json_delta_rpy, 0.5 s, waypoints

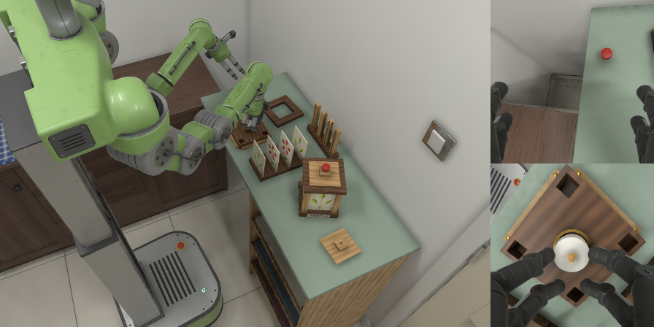R 543 124 61, -5 6 -100, 80 60 0, 32, tips 18 -24 146, 18 24 146, -18 16 144, -18 -16 144. L 587 382 168, 53 21 -82, 2 -97 -23, 126, tips 18 74 147, 18 -74 147, -18 -74 147, -18 74 147. Base. Camera 8 -776 1188, 29 53 -80, 87 -49 -1

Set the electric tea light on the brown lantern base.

{"right": {"position": {"x": -0.2, "y": 0.6, "z": -7.9}, "rotation": {"roll": -0.1, "pitch": 0.1, "yaw": 0.0}, "grip": 0.14, "thumb": {"thumb_x": 0.0, "thumb_y": 4.9, "thumb_z": -1.5}, "index": {"index_x": 0.0, "index_y": -7.2, "index_z": -2.0}, "middle": {"middle_x": 0.0, "middle_y": 0.7, "middle_z": 0.6}, "ring": {"ring_x": 0.0, "ring_y": -0.5, "ring_z": 0.4}}, "left": {"position": {"x": -0.1, "y": -0.1, "z": 0.0}}, "base": {"forward": -0.2, "left": -0.1, "turn_left": 0.0}}
